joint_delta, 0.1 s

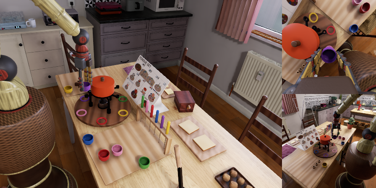R joints 24 -12 34 118 -1 39 44, 372 -153 250, 0 -1 -100, -92 -38 1, 54. Torso joints 249. Base. Camera -231 -1028 927, 65 50 -57, 65 -75 7

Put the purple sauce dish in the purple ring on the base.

R418504489488509522567491 B500500500
